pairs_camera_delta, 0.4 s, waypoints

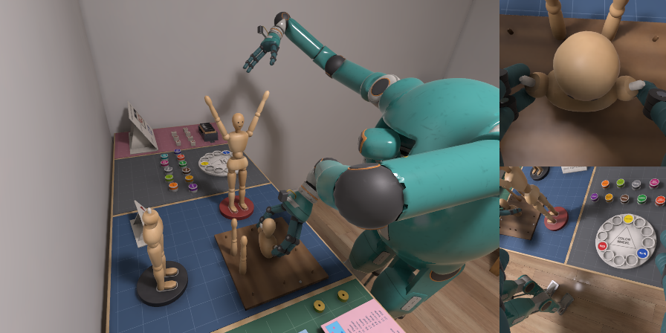R 39 -412 1062, -43 87 -22, -65 -13 75, 126, tips 0 -75 146, 12 74 147, -12 74 147. L 54 191 706, -64 76 13, -39 -46 79, 89, tips 0 55 146, 12 -53 146, -12 -50 147. Base. Camera 584, 4 -87 -49

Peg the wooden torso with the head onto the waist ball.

R: position x=+0 y=+0 z=+0 | L: position x=-11 y=-57 z=-34 rotation rx=+0.0 ry=+0.4 rz=+0.3 grip=-15 thumb thumb_x=+0 thumb_y=-4 thumb_z=+0 index index_x=+0 index_y=+5 index_z=+0 middle middle_x=+0 middle_y=+3 middle_z=+0 | base forward=+0 left=+0 turn_left=+0.0
